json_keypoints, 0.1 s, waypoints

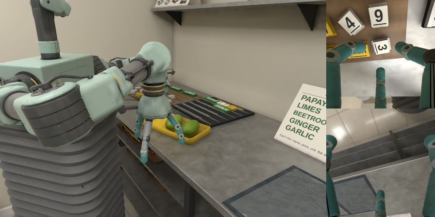R 439 -110 189, 0 0 -100, 0 100 0, 142, tips 0 -82 147, 71 41 147, -71 41 147. L 204 694 90, 0 1 -100, 97 -23 0, 55, tips 0 35 146, 31 -18 147, -31 -18 146. Base. Camera 638 -671 523, -27 89 -36, 96 29 0
{"right": {"points": [438.9, -110.1, 308.7, 438.5, -191.1, 188.7, 438.8, -29.0, 188.8], "thumb": [0.0, -81.8, 146.7], "index": [70.7, 40.8, 146.7], "middle": [-70.7, 40.8, 146.7]}, "left": {"points": [204.4, 692.5, 209.6, 240.7, 685.1, 89.4, 167.4, 702.1, 89.7], "thumb": [0.0, 35.3, 146.3], "index": [30.8, -17.8, 146.6], "middle": [-31.2, -18.0, 146.3]}, "base": [0.0, 0.0, 0.000]}

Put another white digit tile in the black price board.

{"right": {"points": [439.2, -109.8, 308.5, 438.9, -190.7, 188.4, 439.2, -28.6, 188.6]}, "left": {"points": [198.4, 683.4, 202.0, 228.3, 669.7, 81.8, 167.9, 697.8, 82.1], "thumb": [0.0, 33.5, 145.9], "index": [27.0, -15.7, 146.1], "middle": [-29.0, -16.6, 145.9]}, "base": [-0.6, -0.3, 0.001]}
